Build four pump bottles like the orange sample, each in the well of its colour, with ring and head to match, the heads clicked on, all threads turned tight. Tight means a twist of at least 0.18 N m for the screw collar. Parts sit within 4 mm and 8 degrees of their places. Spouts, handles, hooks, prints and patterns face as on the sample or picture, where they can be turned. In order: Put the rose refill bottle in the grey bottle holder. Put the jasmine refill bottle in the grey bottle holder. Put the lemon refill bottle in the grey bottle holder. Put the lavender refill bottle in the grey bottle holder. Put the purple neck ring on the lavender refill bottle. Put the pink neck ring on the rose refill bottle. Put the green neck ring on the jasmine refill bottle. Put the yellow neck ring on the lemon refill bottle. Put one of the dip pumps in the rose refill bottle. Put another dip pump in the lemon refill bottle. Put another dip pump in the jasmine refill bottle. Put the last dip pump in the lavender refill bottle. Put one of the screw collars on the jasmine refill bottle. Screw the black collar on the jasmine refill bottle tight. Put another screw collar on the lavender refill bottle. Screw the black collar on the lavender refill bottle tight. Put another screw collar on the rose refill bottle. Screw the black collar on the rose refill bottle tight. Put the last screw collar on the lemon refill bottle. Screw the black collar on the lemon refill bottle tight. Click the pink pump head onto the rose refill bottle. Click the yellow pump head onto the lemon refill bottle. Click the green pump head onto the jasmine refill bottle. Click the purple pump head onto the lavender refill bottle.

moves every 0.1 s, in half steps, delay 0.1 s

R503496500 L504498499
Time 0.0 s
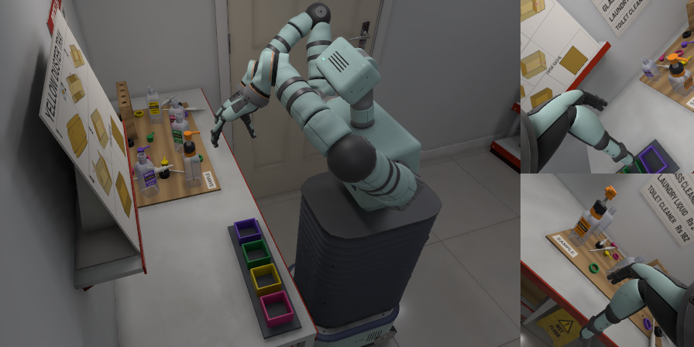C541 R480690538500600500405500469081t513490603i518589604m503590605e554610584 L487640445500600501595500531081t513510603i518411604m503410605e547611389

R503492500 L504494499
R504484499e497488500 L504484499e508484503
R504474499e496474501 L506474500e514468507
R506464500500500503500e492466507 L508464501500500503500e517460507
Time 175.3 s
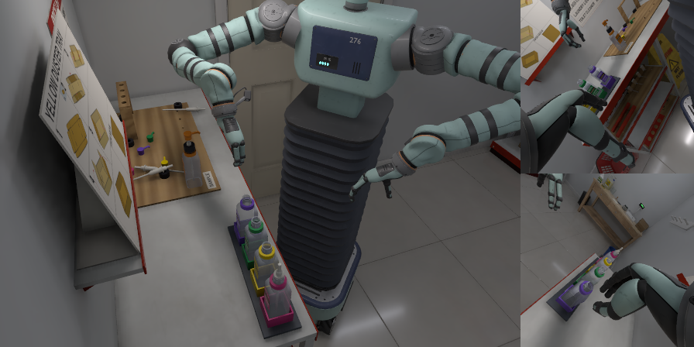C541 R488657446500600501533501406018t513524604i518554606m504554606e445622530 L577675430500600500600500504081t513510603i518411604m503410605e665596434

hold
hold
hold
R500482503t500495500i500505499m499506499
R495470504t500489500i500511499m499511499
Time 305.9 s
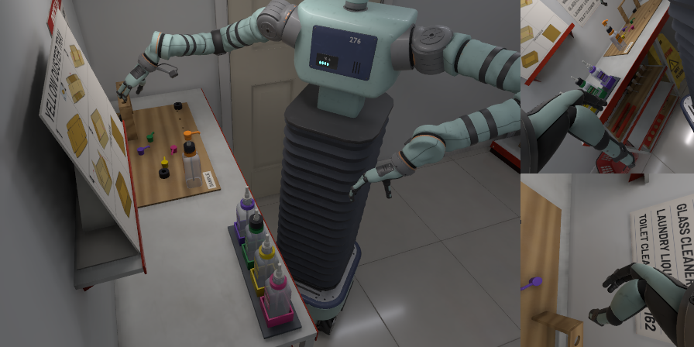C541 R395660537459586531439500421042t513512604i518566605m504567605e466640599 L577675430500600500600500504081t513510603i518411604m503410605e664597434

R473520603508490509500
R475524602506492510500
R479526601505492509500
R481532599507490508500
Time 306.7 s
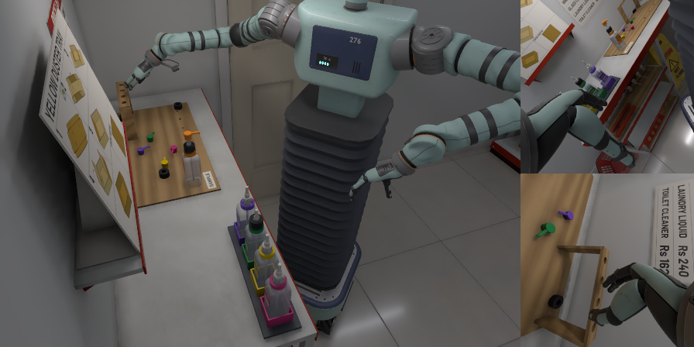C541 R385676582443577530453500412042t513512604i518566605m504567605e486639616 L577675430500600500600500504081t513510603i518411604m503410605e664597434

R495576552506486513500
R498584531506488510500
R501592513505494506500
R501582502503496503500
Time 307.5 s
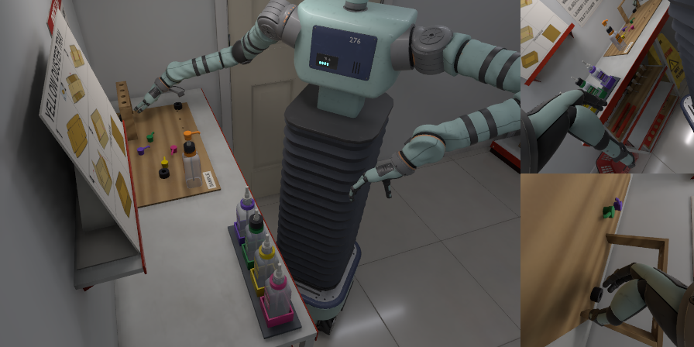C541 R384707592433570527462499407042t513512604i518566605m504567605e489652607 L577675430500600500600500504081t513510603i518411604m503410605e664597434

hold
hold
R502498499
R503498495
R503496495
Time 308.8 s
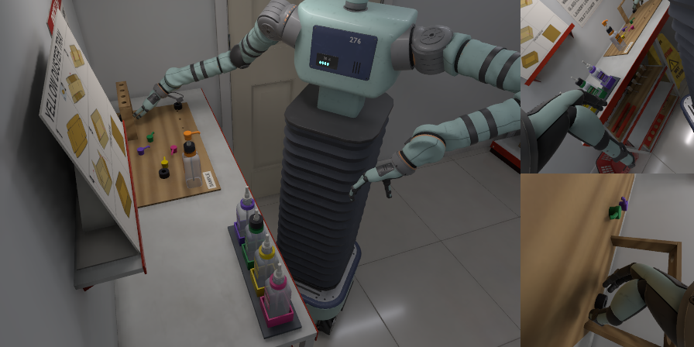C541 R382711587433570527463500407042t513512604i518566605m504567605e486655602 L577675430500600500600500504081t513510603i518411604m503410605e664597434

R466500479
R461502495
R458504507
R459506514
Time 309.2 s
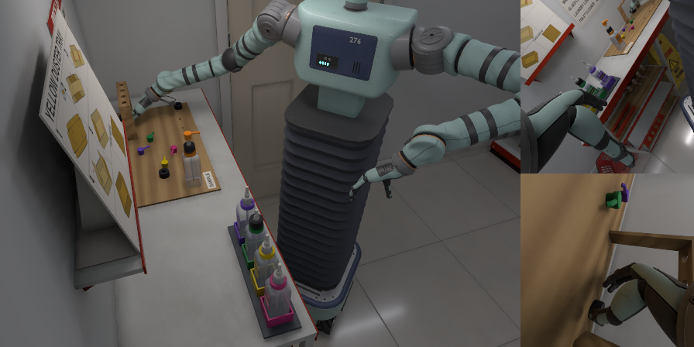C541 R374713583433570527463500407042t513512604i518566605m504567605e478656596 L577675430500600500600500504081t513510603i518411604m503410605e664597434

R468504512
R478502508
R484498509501502502500
R487498506
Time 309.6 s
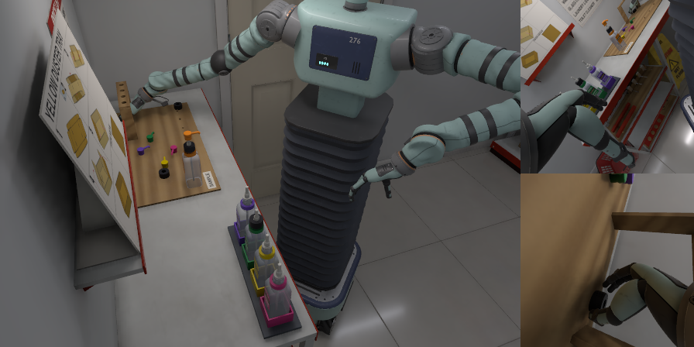C541 R366714586433570526463499407042t513512604i518566605m504567605e469654587 L577675430500600500600500504081t513510603i518411604m503410605e664597434

R493498504
hold
hold
hold
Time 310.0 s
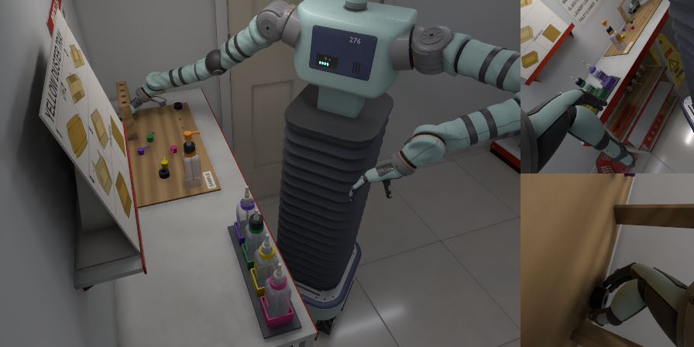C541 R364715586433569527462500407042t513512604i518566605m504567605e465652583 L577675430500600500600500504081t513510603i518411604m503410605e664597434

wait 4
Rt500505500i500495500m500495500
hold
Ri500495500m500495500
Rt500504500i500496500m500495500
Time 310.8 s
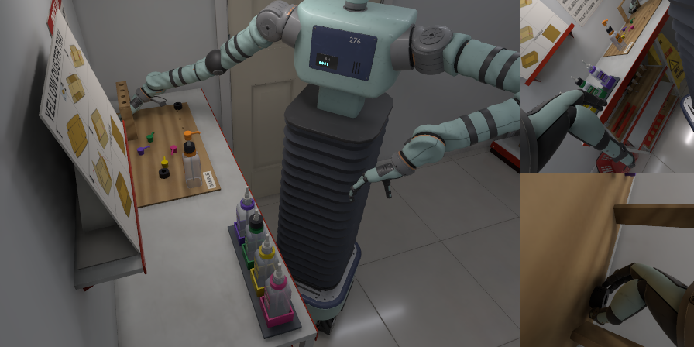C541 R364715586433569527462500407036t513515604i518563605m504563605e465652584 L577675430500600500600500504081t513510603i518411604m503410605e664597434

R501496502t500504500i500496500m500495500
Rt500499500i500501500m500495500
R503496500t500502500i500499500m500499500
Rt500509499i499495499m500498499
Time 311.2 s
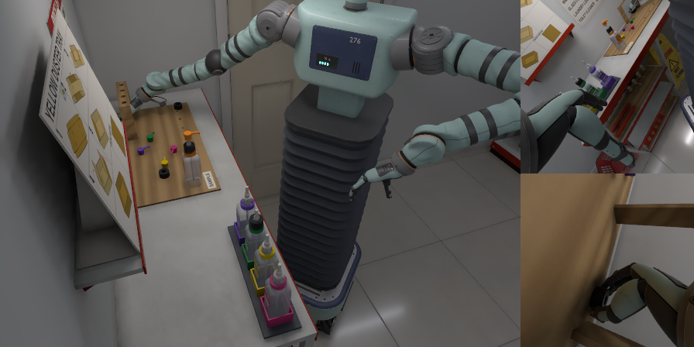C541 R364715587433569527462500407031t513516605i518560605m504559606e465652583 L577675430500600500600500504081t513510603i518411604m503410605e664597434

Rt501516497i499491498m500497498
R503494500t501517496i499490498m500495498
R517490495t501517496i500489498m500493498
R535484491
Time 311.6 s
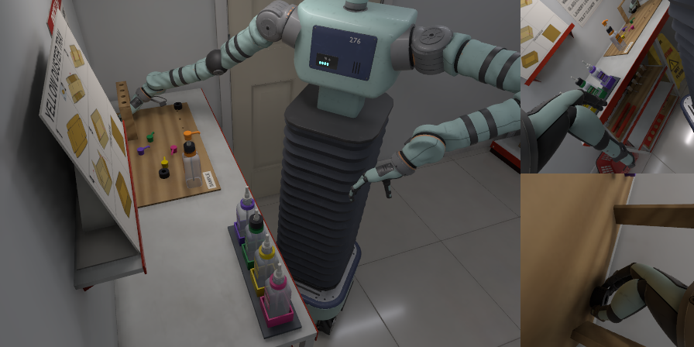C541 R365715587433569527462500408029t513518604i517560605m503559605e466652584 L577675430500600500600500504081t513510603i518411604m503410605e664597434

R548482498i500489497
R556484509
R558486529
R552486545
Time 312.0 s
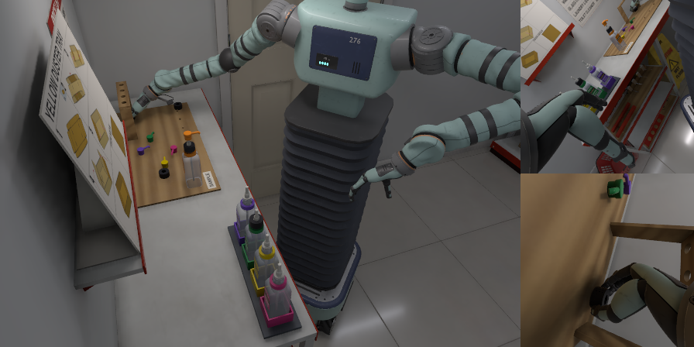C541 R374712586433569528462500408028t513518604i518559605m503559605e479655596 L577675430500600500600500504081t513510603i518411604m503410605e664597434

R539478535
R526470520
R512478508
hold
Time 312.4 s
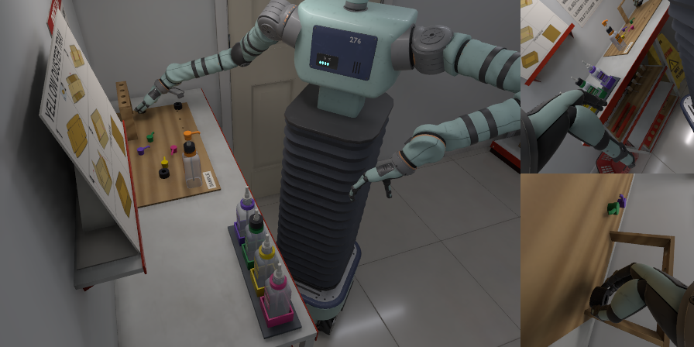C541 R383708594433569527462500408028t513518604i518559605m503559605e488653606 L577675430500600500600500504081t513510603i518411604m503410605e664597434

hold
R500496500
R500492500
R502478499500496500500
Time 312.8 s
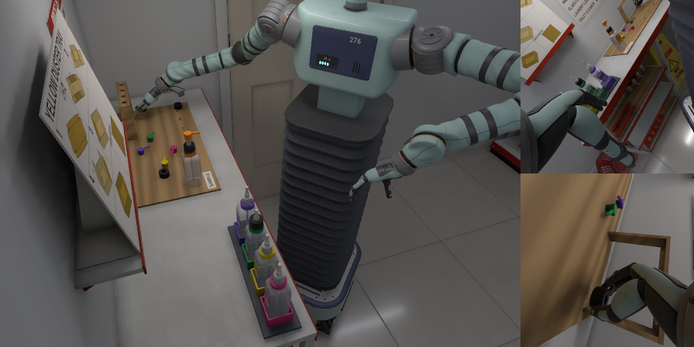C541 R383707594433569527462500408028t513518604i518559605m503559605e489652607 L577675430500600500600500504081t513510603i518411604m503410605e664597434

R503460497500492500500
R508444493500482500500
R514432488500470500500
R518428479500466500500
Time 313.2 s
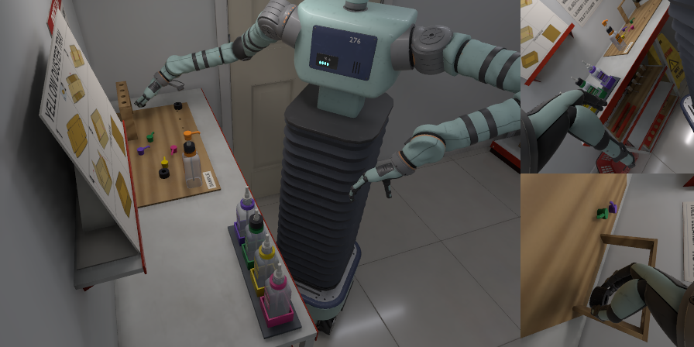C541 R384699593432569522469500405028t513518604i518559605m503559605e489649610 L577675430500600500600500504081t513510603i518411604m503410605e664597434

R525430468500464500500
R534434457500462500500
R540438446498462501500
R547442435497464500500
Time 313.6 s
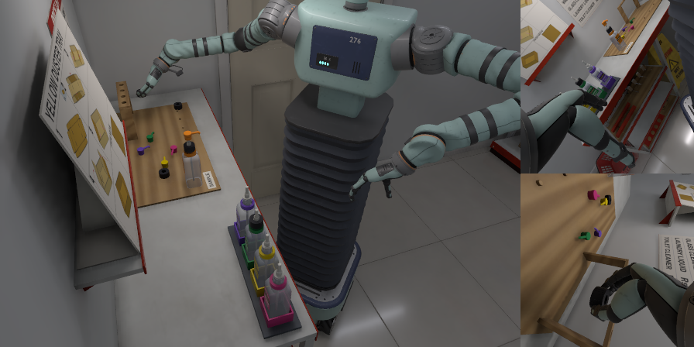C541 R389685586428569504496501400028t513518604i518559605m503559605e491642616 L577675430500600500600500504081t513510603i518411604m503410605e664597434

R553448430499464498500
R556452424500464500500e503474516
R556456422498466501500e501476513
R558462417499468498500
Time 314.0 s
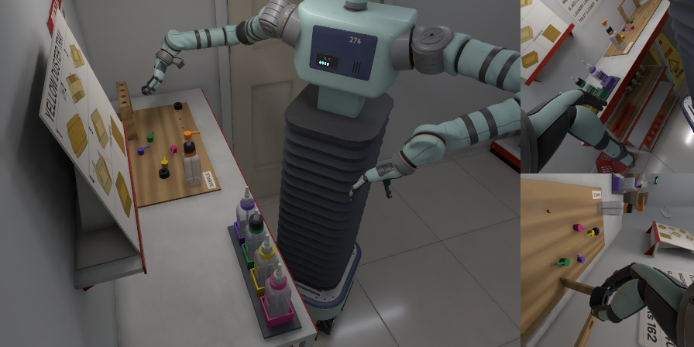C541 R400673570430569484522500403028t513518604i518559605m503559605e493637620 L577675430500600500600500504081t513510603i518411604m503410605e664597434

R558468417499468498500
R558470417498468501500
R559472416498470501500
R561476415499470498500
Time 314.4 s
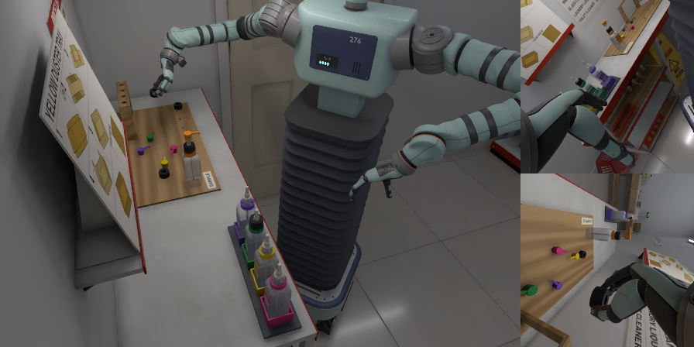C541 R413666551435569468545500411028t513518604i518559605m503559605e492634621 L577675430500600500600500504081t513510603i518411604m503410605e664597434

R559478416499472498500
R558478415499472498500
R560480413499472498500e459490483
R562484413499472498500e455490479
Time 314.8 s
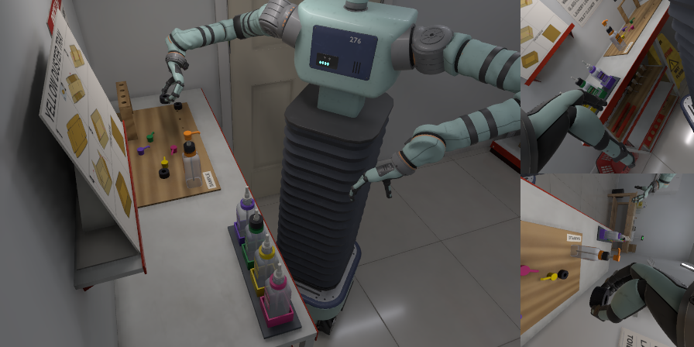C541 R427661532444569455563500422028t513518604i518559605m503559605e486632619 L577675430500600500600500504081t513510603i518411604m503410605e664596434

R561484412498472501500
R560484413498472501500
R560486413499472498500
R560488413499472498500
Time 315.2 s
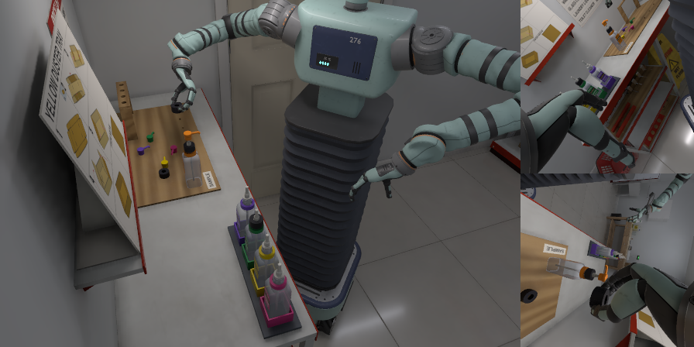C541 R440659513454569444578500437028t513518604i518559605m503559605e475630613 L577675430500600500600500504081t513510603i518411604m503410605e664597434

R560488413499474498500
R561490412500474500500
R562490413500472500500
R561490415497470500500
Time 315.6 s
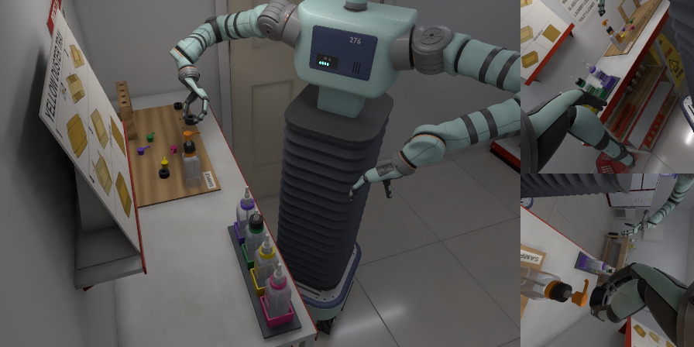C541 R454657493467569436589500454028t513518604i518559605m503559605e461629600 L577675430500600500600500504081t513510603i518411604m503410605e664597434

R560492413497470500500
R560494413499470498500
R560496413500470500500
R560496413500468500500
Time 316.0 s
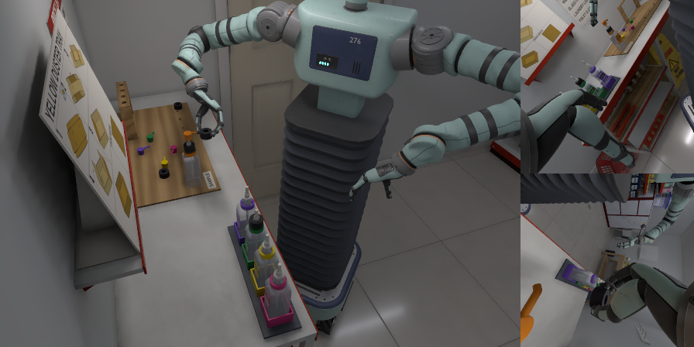C541 R467656473482569430597499475028t513518604i518559605m503559605e450632580 L577675430500600500600500504081t513510603i518411604m503410605e664597434

R561496412499466498500
R559498416497464500500
R558500420497464500500
R552502426500464500500
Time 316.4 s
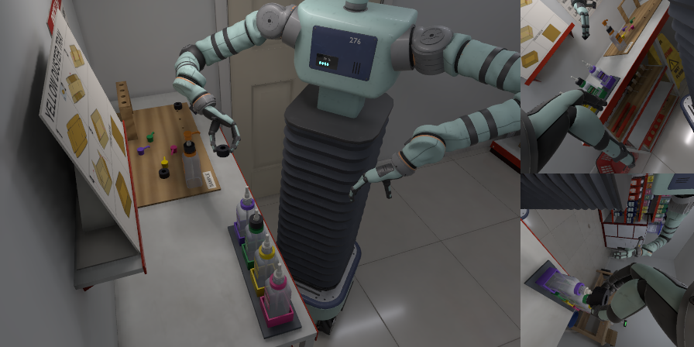C541 R480657454501569427600499500028t513518604i518559605m503559605e448638554 L577675429500600500600500503081t513510603i518411604m503410605e664596434

R544502435500464500500
R538502446498464501500
R533504455498466501500
R522506467500466500500
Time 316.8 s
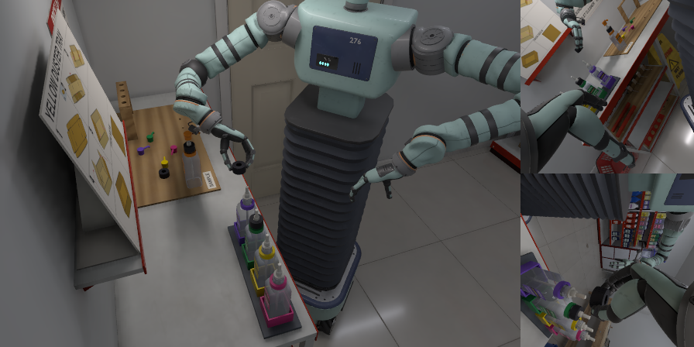C541 R491658439521569431596499529028t513518604i518559605m503559605e452639531 L577675429500600500600500504081t513510603i518411604m503410605e665596434

R514506477500468500500
R508504488499474498500
R502502496499482498500
R500498500498492501500
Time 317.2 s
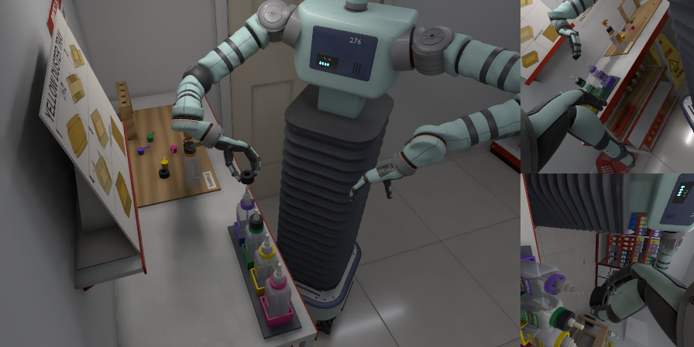C541 R495660433538568438586499551028t513518604i518559605m503559605e456637518 L577675429500600500600500504081t513510603i518411604m503410605e665596434

hold
hold
R500498503500500500500
hold
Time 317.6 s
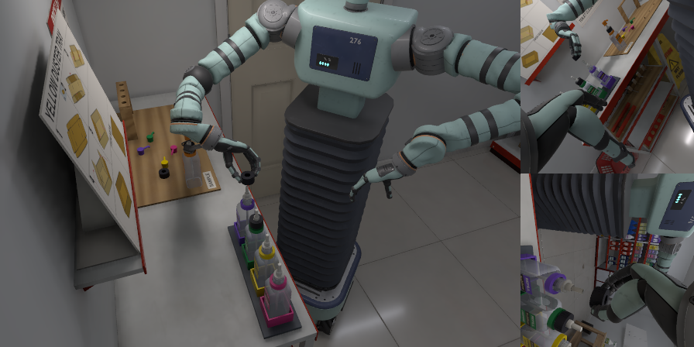C541 R495660432540568439584499554028t513518604i518559605m503559605e457637516 L577675430500600500600500504081t513510603i518411604m503410605e665596434

R500500503
R500510503505500503500
R501520502512500508500
R500524500516500510500
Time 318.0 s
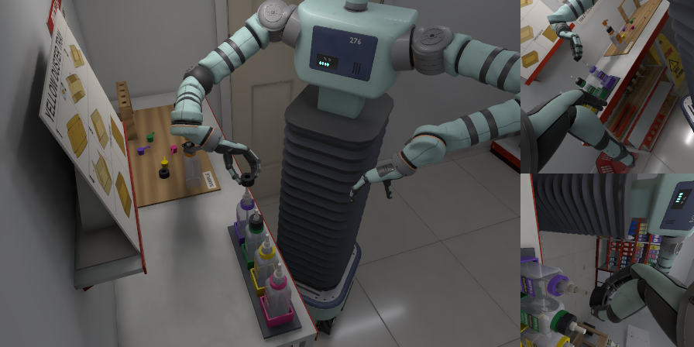C541 R495662432539571441584499554028t513518604i518559605m503559605e457637516 L577675429500600500600500504081t513510603i518411604m503410605e665596434

R500528503518500511500
R500526503
R501524502503500503500
R503524500501500502500
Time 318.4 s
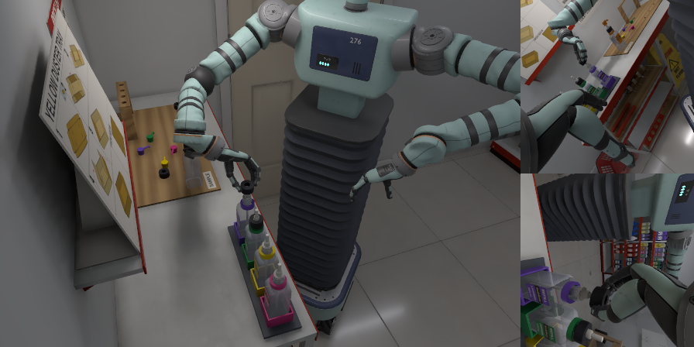C541 R495669432535578448584499554028t513518604i518559605m503559605e458636512 L577675429500600500600500504081t513510603i518411604m503410605e665596434

R502524499
R500518500
R500508503
R500504506497500500500
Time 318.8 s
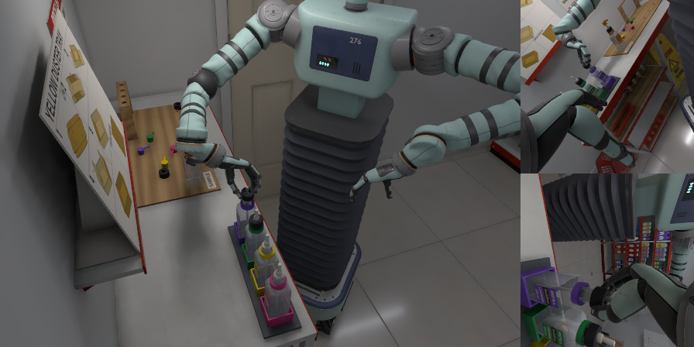C541 R495674432534579449584499554028t513518604i518559605m503559605e460638511 L577675429500600500600500504081t513510603i518411604m503410605e665596434

R498502507495500497500
R497504508486500491500
R497506508480500486500
R497506505484500490500
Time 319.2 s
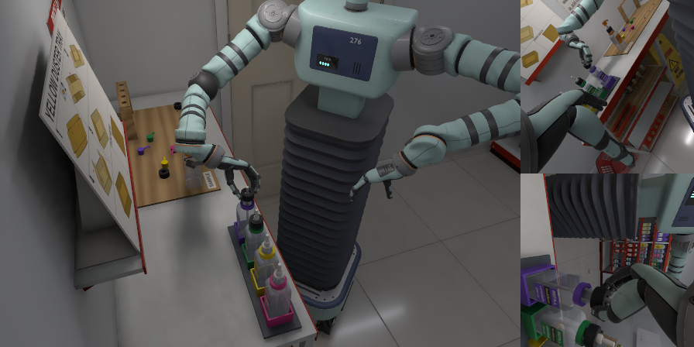C541 R495675432538573443584499554028t512518604i518559605m503559605e460641514 L577675429500600500600500504081t513510603i518411604m503410605e665596434

R500508503492500497500
R501506502497500497500
hold
R500502500
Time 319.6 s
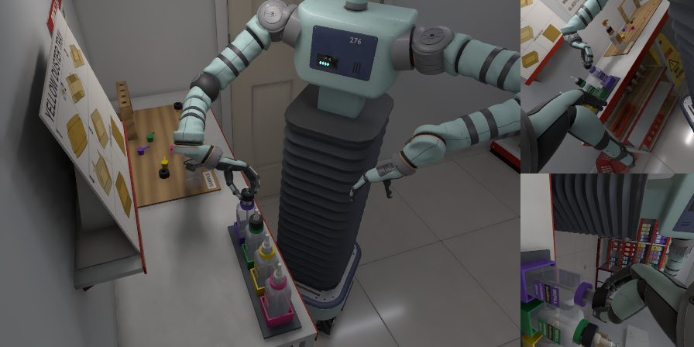C541 R495676433541568439584499554029t509518604i518558605m503560606e461644517 L577675430500600500600500504081t513510603i518411604m503410605e665596434

Rt507517496i499491498
hold
R500500503499500498500
R498498504493500495500
R498494504486500491500
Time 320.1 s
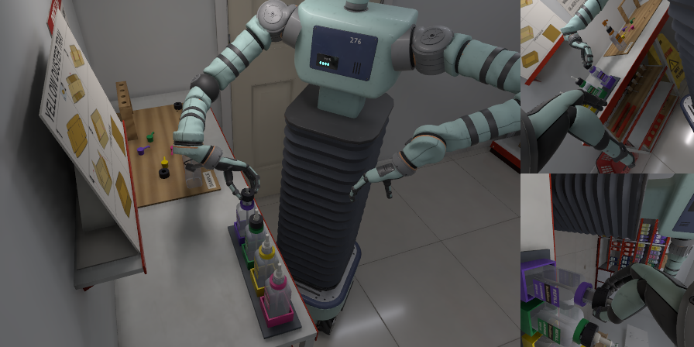C541 R495676433541567438584499554029t510518604i517559605m503560606e461644517 L577675430500600500600500504081t513510603i518411604m503410605e665596434

R497492505482500489500
R497492505484502490500
R498496504
R500502503
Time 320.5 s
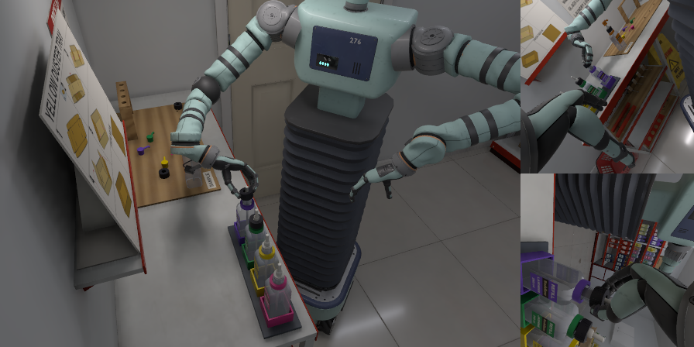C541 R494675433545557431584499554028t514518604i517559605m503558605e461648521 L577675429500600500600500504081t513510603i518411604m503410605e665596434

R503504500
R504502499504498502500
R503498497515500508500
R503498497520500514500
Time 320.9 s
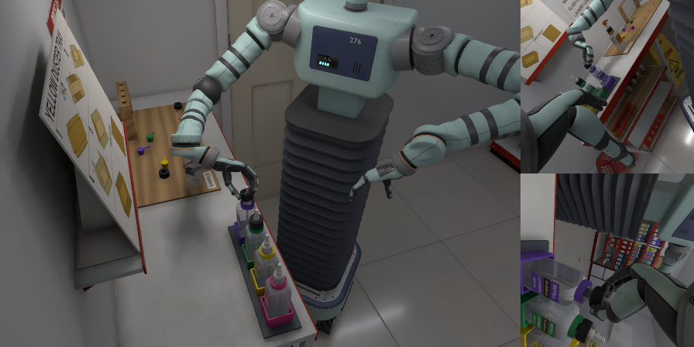C541 R495676433545557431584499554028t515518604i517559605m503558605e462648520 L577675430500600500600500504081t513510603i518411604m503410605e665596434

R502502499515500511500t500517496
R501504502508500506500
hold
hold
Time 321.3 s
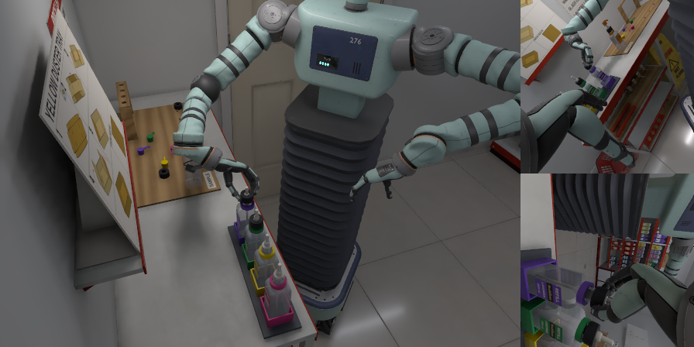C541 R495677432540568438584499554029t513518604i517559605m503559605e461644517 L577675429500600500600500503081t513510603i518411604m503410605e665596434

hold
Rt501512498i500493499m500496499
Rt500503500i500498500m500499500
Rt500499500i500501500m500501500
R500500503t500499500i500501500m500501500
Rt501498500i500502500m500502500
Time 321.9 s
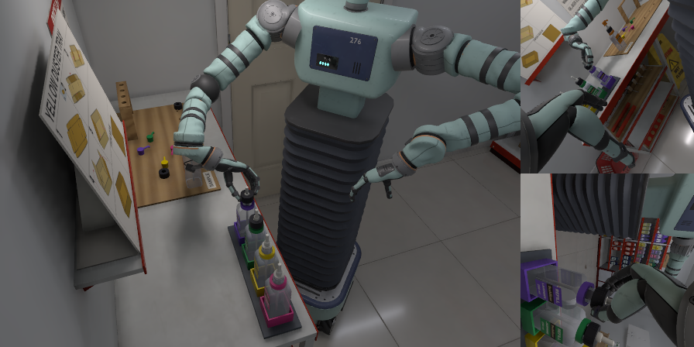C541 R495677432540568439584499554031t512516605i517560605m503560606e461644517 L577675430500600500600500504081t513510603i518411604m503410605e665596434

Rt501498500i500502500m500503500
Rt501494500i500506500m500507500
Rt500496500
hold
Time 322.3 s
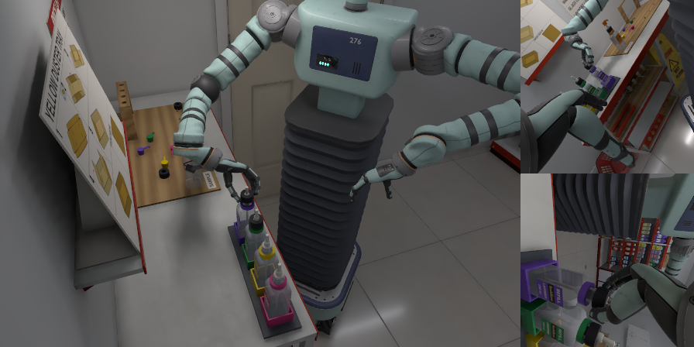C541 R495677432540568439584499554039t513513605i517564605m503565606e461644517 L577675429500600500600500504081t513510603i518411604m503410605e665596434

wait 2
Ri501500500
R500498503502500499500
R501496502508502503500
R503494500515506508500
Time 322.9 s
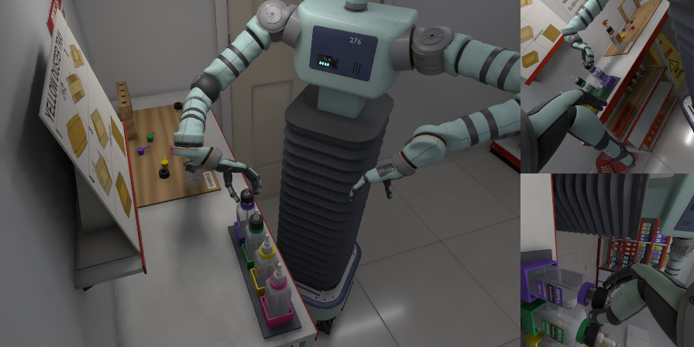C541 R495677432540568439584499554043t513511605i518567605m503568606e461644517 L577675429500600500600500504081t513510603i518411604m503410605e665596434

R503494500523508511500
R503494497529510515500
R503494497532510515500
R504494499532510515500
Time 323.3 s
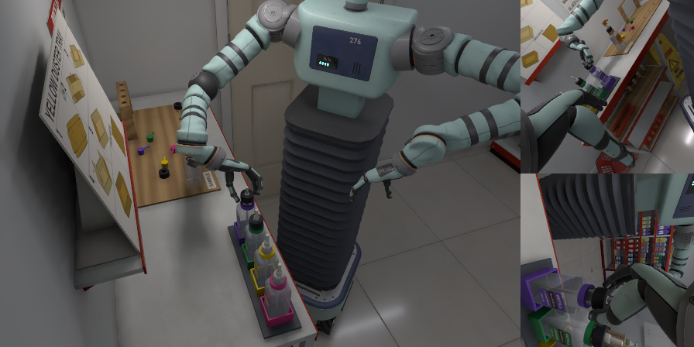C541 R495677432531581450587497549044t513511605i518567605m503568606e461639512 L577675429500600500600500504081t513510603i518411604m503410605e665596434

R504494499530510516500
R503494497532510515500
R503494497532510515500
R503494497530512516500
